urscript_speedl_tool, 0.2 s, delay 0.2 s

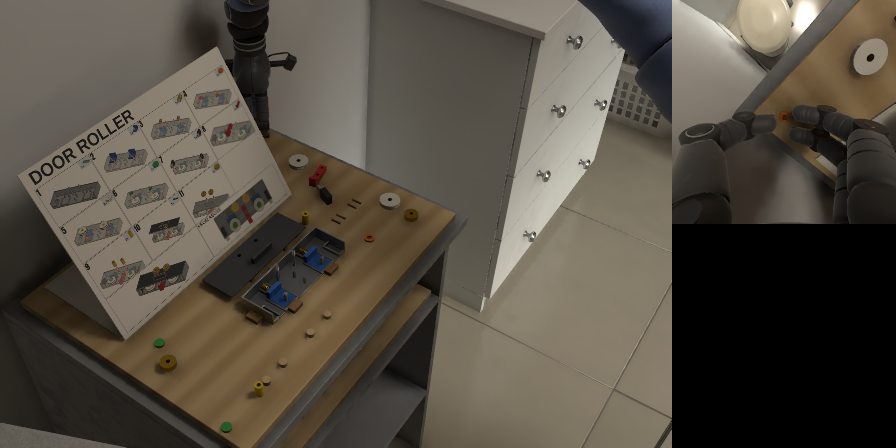R -160 981 1307, 0 100 0, 9 0 -100, 16, tips 0 -20 158, 15 19 160, -15 18 160. Base. Camera 1023, 0 69 72, 100 0 0

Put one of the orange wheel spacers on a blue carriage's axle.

speedl(in_tool([0.008, 0.004, 0.044, 0.00, 0.00, 0.00]), a=5)
rq_move(224)
set_thumb([0.000, -0.005, 0.006])
set_index([0.000, 0.000, 0.000])
set_middle([0.000, 0.009, 0.000])
set_base([0.000, 0.000, 0.00])
